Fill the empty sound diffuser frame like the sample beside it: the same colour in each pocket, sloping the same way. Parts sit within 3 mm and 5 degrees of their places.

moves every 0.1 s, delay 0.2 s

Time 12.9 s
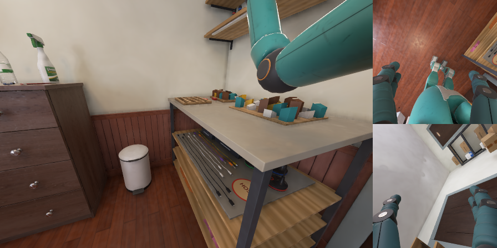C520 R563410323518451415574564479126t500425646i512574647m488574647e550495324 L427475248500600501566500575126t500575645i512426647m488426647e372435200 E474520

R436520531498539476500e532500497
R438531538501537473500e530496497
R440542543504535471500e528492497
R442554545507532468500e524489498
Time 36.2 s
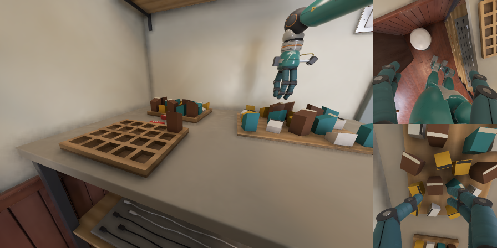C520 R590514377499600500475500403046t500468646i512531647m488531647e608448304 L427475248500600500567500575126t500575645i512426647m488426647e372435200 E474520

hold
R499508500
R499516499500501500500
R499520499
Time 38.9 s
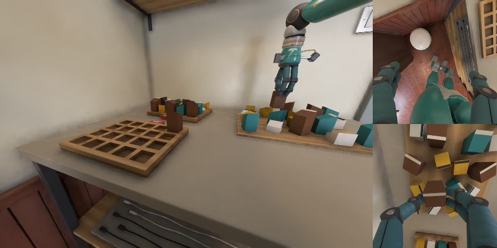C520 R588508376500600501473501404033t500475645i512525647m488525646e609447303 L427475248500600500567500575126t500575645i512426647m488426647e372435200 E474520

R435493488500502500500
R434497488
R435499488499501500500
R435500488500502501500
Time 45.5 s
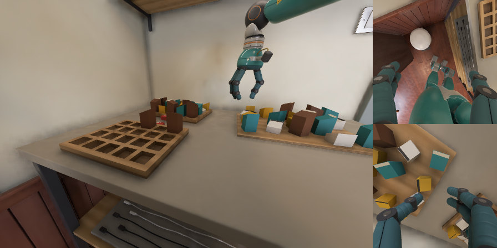C520 R554514368500600500402500480045t500468646i512531647m488531647e600447311 L427476248500600500566500575126t500575645i512426647m488426647e372435200 E474520

R505509500
R501502500
R500500500
hold
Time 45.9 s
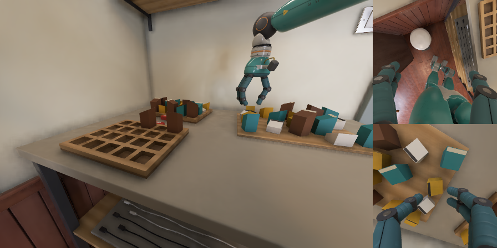C520 R559518369499600500401499485045t500468646i512531647m488531647e603448309 L427476248500600500567500575126t500575645i512426647m488426647e372435200 E474520

R499503500
R499516499500501499500
R498529498
R499529499501501499500
R500522500
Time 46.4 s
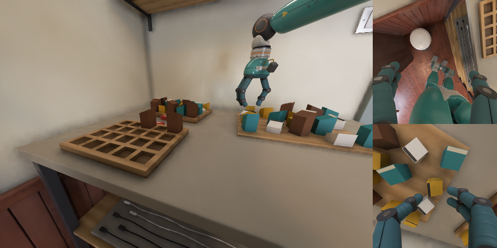C520 R559521369500600500401500486045t500468646i512531647m488531647e603449310 L427476248500600500567500575126t500575645i512426647m488426647e372435200 E474520

R500514500
R500510500
hold
hold
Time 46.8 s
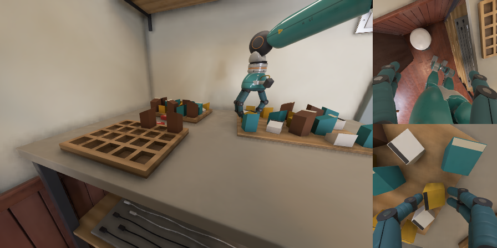C520 R559531369501600501401501487045t500468646i512531647m488531647e602452311 L427476248500600500567500575126t500575645i512426647m488426647e372435200 E474520

hold
Rt500506500i500494500m500495500
R500500500
Rt500506500i500494500m500495500
Rt500506500i500494500m500495500
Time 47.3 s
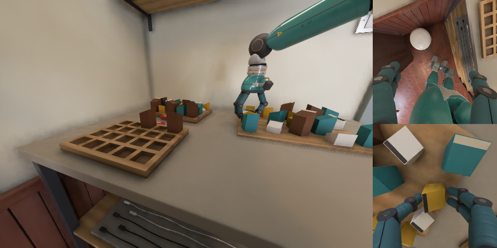C520 R559532369501600501401501487044t500469646i512530647m488530647e602452311 L427476248500600500567500575126t500575645i512426647m488426647e372435200 E474520

Rt500502500i500499500m500499500
Rt500505498i500496499m500497499
Rt500509497i500494498m500494498
Rt500511496i500491497m500492497
R500494500m500492498
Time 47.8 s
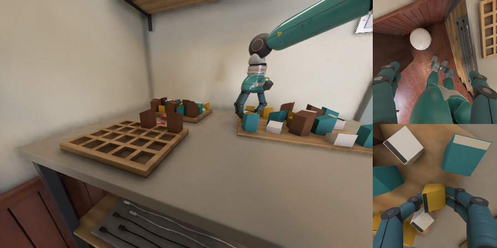C520 R559532369501600501401501487035t500474646i512526647m488526647e602452311 L427476248500600500567500575126t500575645i512426647m488426647e372435200 E474520

R500484500t500511497m500492498
R500471500
R500460500
R489457497499492500500
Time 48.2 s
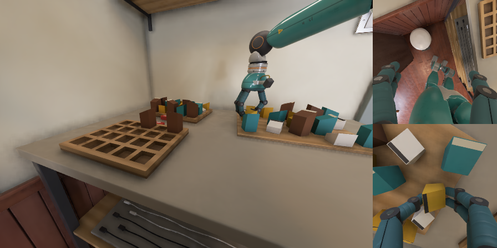C520 R559529369501600501401501487033t500475645i512525647m488525646e602451311 L427476248500600500567500575126t500575645i512426647m488426647e372435200 E474520

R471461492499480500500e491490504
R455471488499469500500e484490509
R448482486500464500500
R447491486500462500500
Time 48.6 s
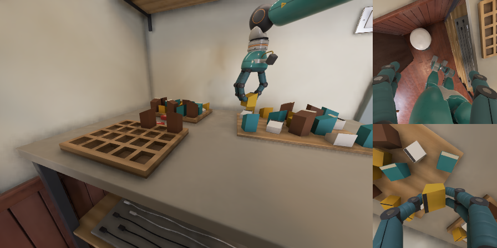C520 R553512367501600501404501474033t500475645i512525647m488525646e601447310 L427475248500600500567500575126t500575645i512426647m488426647e372435200 E474520

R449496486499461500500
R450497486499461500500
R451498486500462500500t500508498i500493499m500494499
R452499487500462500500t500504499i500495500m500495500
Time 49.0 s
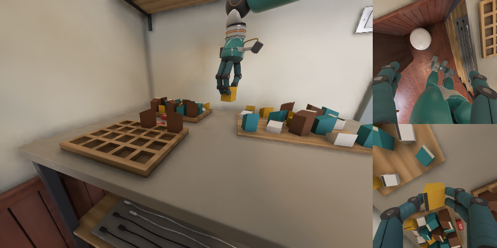C520 R532507361501600500432501427026t500479644i512522646m488523646e592446316 L427475248500600500567500575126t500575645i512426647m488426647e372435200 E474520

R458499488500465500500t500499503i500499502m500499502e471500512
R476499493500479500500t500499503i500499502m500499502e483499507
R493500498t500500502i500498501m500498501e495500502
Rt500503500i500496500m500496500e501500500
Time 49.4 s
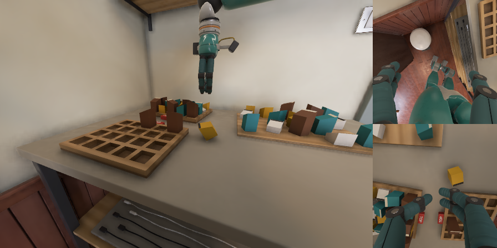C520 R512506355501600500481501402012t500486643i512515645m488516645e579447322 L427475248500600500566500575126t500575645i512426647m488426647e372435200 E474520

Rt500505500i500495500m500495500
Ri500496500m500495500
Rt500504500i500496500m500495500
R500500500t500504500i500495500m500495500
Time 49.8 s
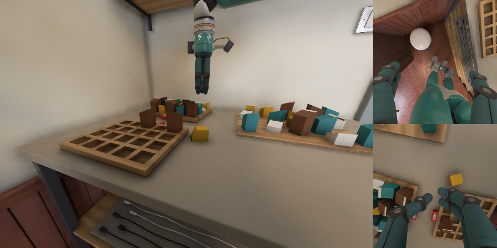C520 R510506355501600501487501401008t500488645i512512646m488514646e577446323 L427475248500600500567500575126t500575645i512426647m488426647e372435200 E474520

R500500499500498500500t500492500i500506500m500506500
R499500496500492500500t500483500i500516500m500516500
R499501493500486500500t500477500i500522500m500521500
R499502490500479500500
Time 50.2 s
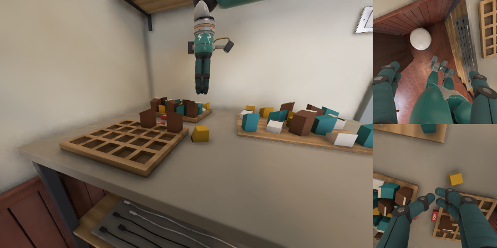C520 R510506355501600501488501401002t500490645i512509647m488510647e578446323 L427475248500600500567500575126t500575645i512426647m488426647e372435200 E474520

R499503488500472500500t500491500
R499503487500466500500m500504500
R499503486500463500500
R499503486499462500500
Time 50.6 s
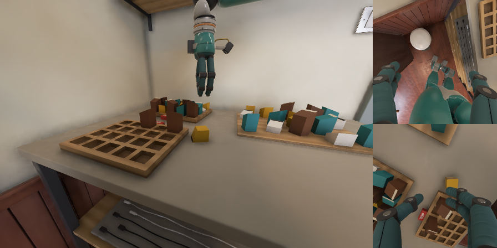C520 R510507351500600501518501402044t500469645i512530647m488529647e579447322 L427475248500600500567500575126t500575645i512426647m488426647e372435200 E474520

R499503486499461500500e503499499
R499504487500461500500
R499504487500462500500
R499506487500462500500 L500500500
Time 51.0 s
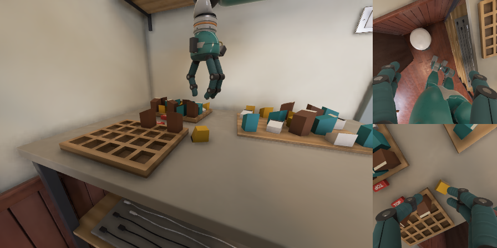C520 R509508345500600500567500426046t500468645i512531647m488531647e581448322 L427475248500600500566500575126t500575645i512426647m488426647e372435200 E474520

R499507487500463500500
R499508489500467500500
R500509492500473500500
R500509496500481500500
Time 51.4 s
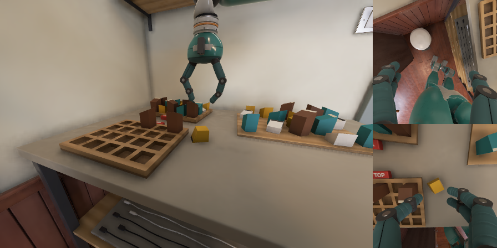C520 R509511339500600501596500473046t500468645i512531647m488531647e582449322 L427475248500600500566500575126t500575645i512426647m488426647e372435200 E474520

R500507498499489500500
R499504499499495500500
R499501500500499500500
R500500500
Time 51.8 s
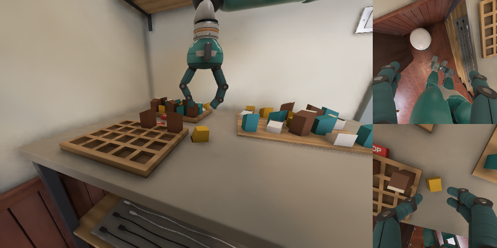C520 R509514337500600500600500503046t500468645i512531647m488531647e582451322 L427475248500600500567500575126t500575645i512426647m488426647e372435200 E474520

hold
R500500500500502499500t500497500i500503500m500503500
R499499500500507497500
R498499500501513495500e490495503
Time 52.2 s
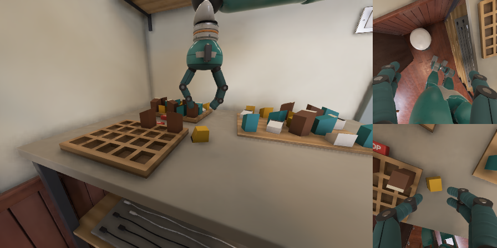C520 R509515337500600500600500504046t500468645i512531647m488531647e582451322 L427475248500600500567500575126t500575645i512426647m488426647e372435200 E474520

R498499500502520493500
R497500499503526491500
R497501499505531489500
R497501500507534487500
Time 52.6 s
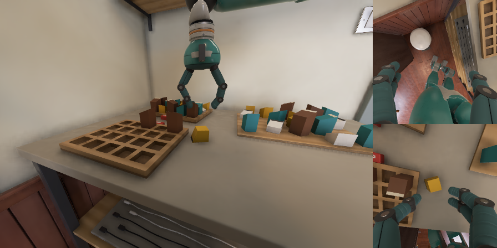C520 R508514337507600501599493486051t500465645i512533647m488533647e578450323 L427475248500600500567500575126t500575645i512426647m488426647e372435200 E474520

R497502500509535487500
R496502500510535488500e471495504
R496502500512534488500e471495503
R497501500514533488500
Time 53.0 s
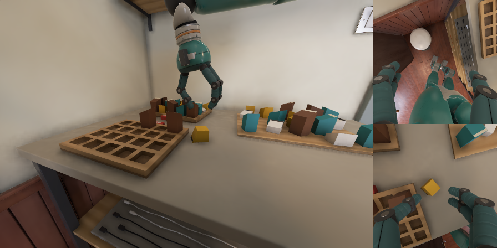C520 R507515337525597503578481441051t500465645i512534647m488533647e567450326 L427475248500600500567500575126t500575645i512426647m488426647e372435200 E474520

R497503499515533488500e469492500
R497503499516530489500e467484497
R498507499514524491500e471487496
R499511500511517493500
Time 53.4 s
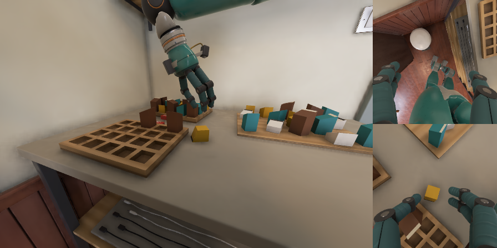C520 R506515337543590504537487408051t500465645i512534647m488533647e554447327 L427475248500600500567500575126t500575645i512426647m488426647e372435200 E474520

R499515501506509497500
R501520499
R500509500
hold
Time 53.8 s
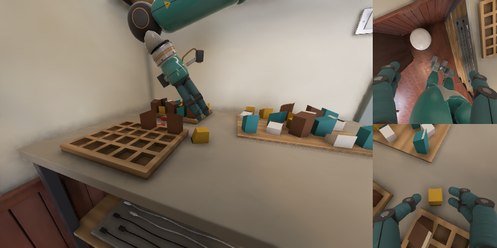C520 R506521336554584505510500401051t500465645i512534647m488533647e545446326 L427476248500600500566500575126t500575645i512426647m488426647e372435200 E474520

hold
hold
R500505500
R500512500
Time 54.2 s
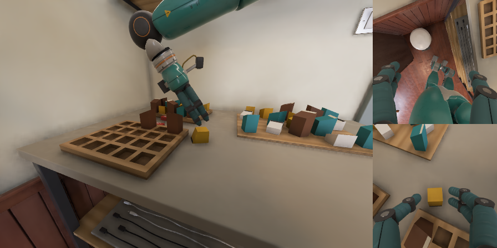C520 R506523336554584505510500401051t500465645i512534647m488533647e545448326 L427476248500600500567500575126t500575645i512426647m488426647e372435200 E474520

R500522500
R500527501
R500523500
R500514500
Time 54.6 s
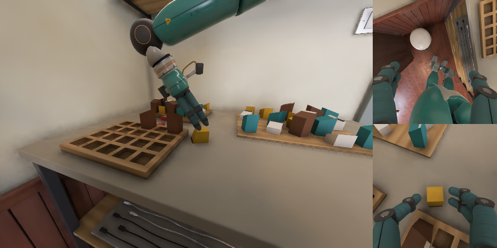C520 R506528336554584505510500401051t500465645i512534647m488533647e544450327 L427476248500600500567500575126t500575645i512426647m488426647e372435199 E474520

R500507500
R500505500
hold
hold
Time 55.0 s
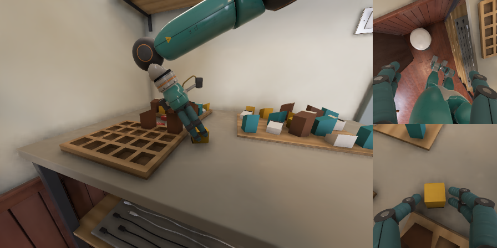C520 R506535337554584505510500401051t500465645i512534647m488533647e543455327 L427476248500600500567500575126t500575645i512426647m488426647e372435199 E474520

hold
Rt500505500i500495500m500495500
hold
Rt500505500i500495500m500495500
Rt500505500i500495500m500495500
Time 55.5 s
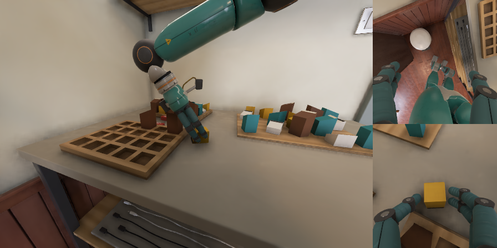C520 R506536337554584505510500401050t500466645i512533647m488533647e542455327 L427476248500600500567500575126t500575645i512426647m488426647e372435199 E474520

Rt500505500i500495500m500495500
Rt500505500i500495500m500495500
Rt500502500i500495500m500495500
Rt500502499i500499499m500498499
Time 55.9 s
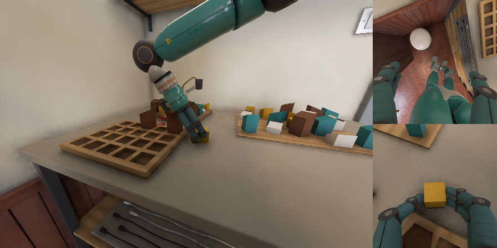C520 R506536337554584505511500401037t500472645i512527647m488526647e542455327 L427476248500600500567500575126t500575645i512426647m488426647e372435199 E474520

Rt500506498i500496499m500496499
Rt500511497i500494498m500494498
Ri500493498m500493498
Rm500492498
R500495500i500492498
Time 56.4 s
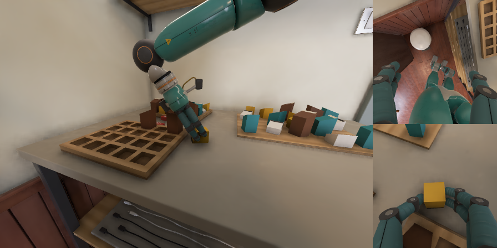C520 R506536337554584505510500401034t500474645i512525646m488525647e543455327 L427476248500600500567500575126t500575645i512426647m488426647e372435199 E474520

R500485500t500510497
R500472500
R500461500
R500453500
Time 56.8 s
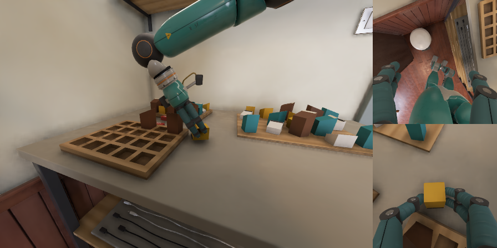C520 R506531336554584505511500401034t500474645i512525646m488525647e543453327 L427476248500600500567500575126t500575645i512426647m488426647e372435199 E474520

R500445500e506465492
R501449499499500504500e513466491 Le501500500
R502462497498500513500
R505479495497500520500
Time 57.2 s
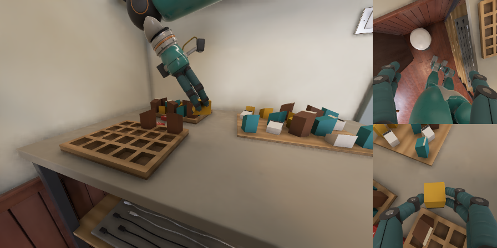C520 R506510336553585506511500401033t500474645i512525646m488525647e546442325 L427476248500600500567500575126t500575645i512426647m488426647e372435199 E474520

R507486494497500524500
R508494492496500526500
R508497492496500527500
R508499492496499527500
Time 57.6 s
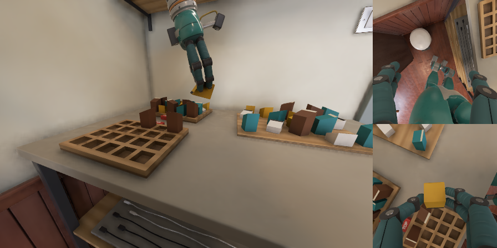C520 R508501334525597502511499401033t500474645i512525646m488525647e563435322 L427475248500600500567500575126t500575645i512426647m488426647e372434199 E474520

R507500492496499527500
R507500492496499527500
R508500493497500527500
R508501492497500527500
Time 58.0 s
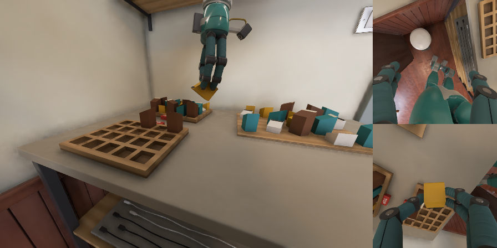C520 R510501330485599496513498401033t500474645i512525646m488525647e588438316 L427475248500600500567500575126t500575645i512426647m488426647e372434199 E474520

R507502492496499527500
R507503492496499527500
R507505492497500527500
R507508493498500526500
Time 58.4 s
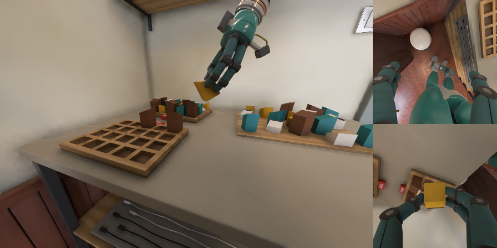C520 R512501327448585490515498401033t500474645i512525646m488525647e608443303 L427475248500600500567500575126t500575645i512426647m488426647e372434199 E474520

R506512494498499524500
R505524496498500519500
R502542499499500510500
R500553500
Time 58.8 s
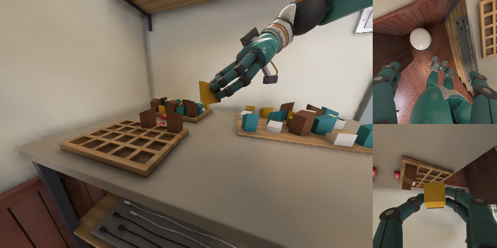C520 R514505324421560487515499401033t500474645i512525646m488525647e618444291 L427475248500600500566500575126t500575645i512426647m488426647e372434199 E474520

R500550500
R501540499
R500528499e491507513
R500518500
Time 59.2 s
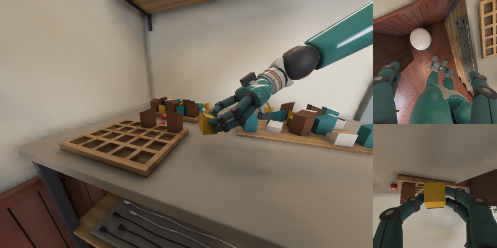C520 R514525324418556487515499401033t500474645i512525646m488525647e615449297 L427475248500600500566500575126t500575645i512426647m488426647e372434199 E474520

hold
hold
hold
hold
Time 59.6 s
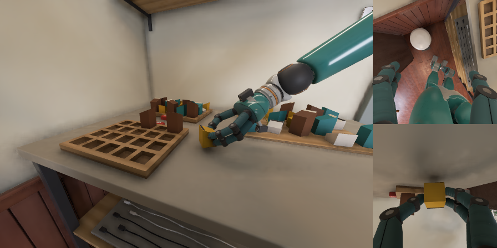C520 R514532323418556487515500401033t500474645i512525646m488525647e612452302 L427476248500600500567500575126t500575645i512426647m488426647e372434199 E474520

R500504500
R500507500
R500508500
R500507500
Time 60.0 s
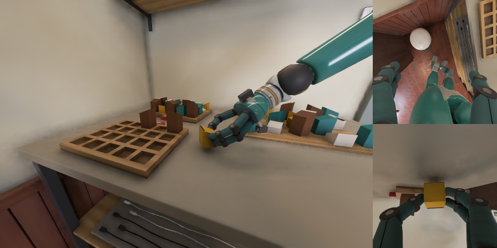C520 R514533323418556487515500401033t500474645i512525646m488525647e612452302 L427476248500600500567500575126t500575645i512426647m488426647e372434199 E474520

R500506499
R500504500
hold
hold
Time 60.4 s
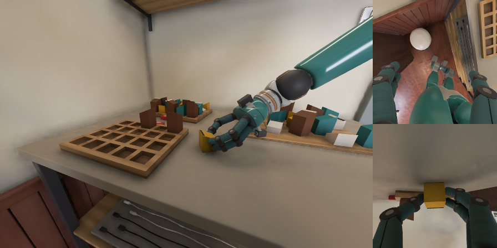C520 R514535323418556487515500401033t500474645i512525646m488525647e611453303 L427476248500600500567500575126t500575645i512426647m488426647e372434199 E474520

Rt500507499i500494499m500494499
Rt500502500i500498500m500498500
Rt500499500i500501500m500501500
Rt500498500i500502500m500502500
Rt500497500i500503500m500503500
Rt500496500i500504500m500504500
Rt500494500i500506500m500507500
Rt500495500
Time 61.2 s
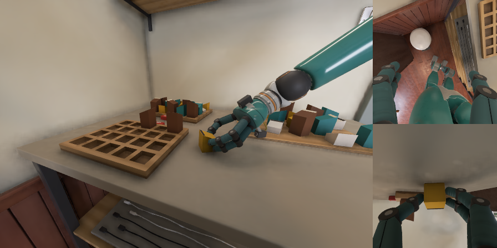C520 R514536323418556487515500401039t500471646i512528647m488527647e611454303 L427476248500600500566500575126t500575645i512426647m488426647e372434199 E474520

Ri500504500
Rt500498500
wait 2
R501499500
R507496500
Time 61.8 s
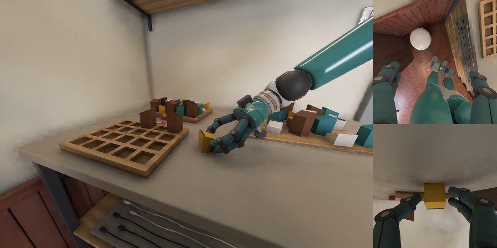C520 R514536323418556487515500401051t500465646i512533647m488534647e611454303 L427476248500600500567500575126t500575645i512426647m488426647e372434199 E474520

R513491501
R519487503
R523481504
R523467504
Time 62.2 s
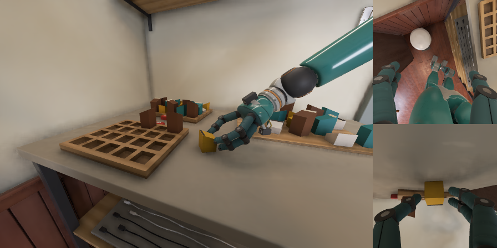C520 R518533324418556487515500401051t500465646i512534647m488534647e613452301 L427476248500600500567500575126t500575645i512426647m488426647e372434199 E474520

R520454503
R512453502
R505461501500500500500
R501478500
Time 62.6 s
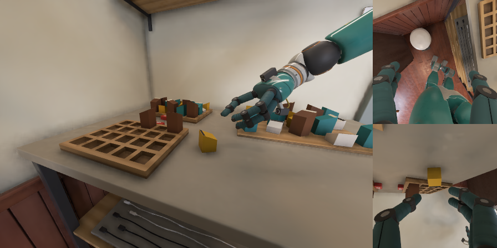C520 R527518325418556487515500401051t500465646i512534647m488534647e619446290 L427476248500600500567500575126t500575645i512426647m488426647e372434199 E474520

R500493500
hold
hold
R497501500505497498500t500502500i500498500m500498500
R494502499509494495500t500506499i500496499m500496499
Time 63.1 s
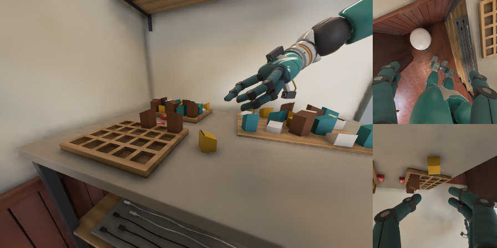C520 R528510325418556487515500401051t500465646i512534647m488534647e622443284 L427476248500600500566500575126t500575645i512426647m488426647e372434199 E474520

R491504499514490492500t500502500i500498500m500498500
R489505499517487490500t500505499i500496499m500495499
R488505498520483487500t500499500i500500501m500500501
R487505497522480485500
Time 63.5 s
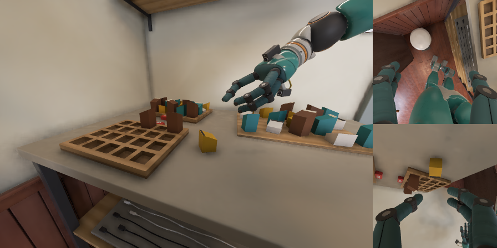C520 R526511325423563488524511404045t500469645i512531646m488531646e621443286 L427476248500600500566500575126t500575645i512426647m488426647e372434199 E474520

R487505498522477485500m500502500
R488506499520476485500
R488506499518475484500
R488506499517474484500e475504529
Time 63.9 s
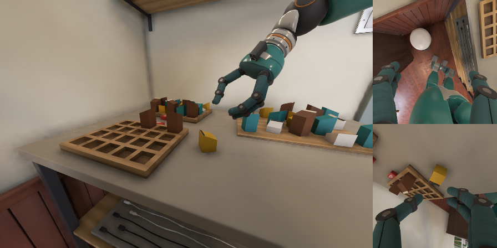C520 R521514324441580490554530422045t500468645i512531647m488531647e617445293 L427476248500600500567500575126t500575645i512426647m488426647e372434199 E474520

R488507498515473483500
R488507498513472483500
R488508498511471483500
R488509498509472483500
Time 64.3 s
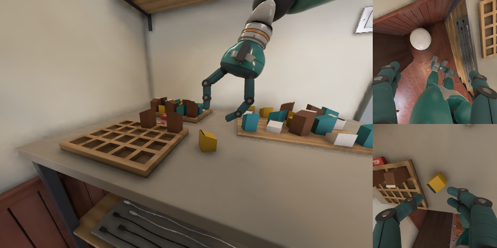C520 R516517324465593494585529457046t500468645i512531647m488531646e607446305 L427475248500600500567500575126t500575645i512426647m488426647e372434199 E474520

R490510499507475485500
R492510499504479487500e468502519
R496509499502484491500e476500512 Le499503502
R497507499501490494500
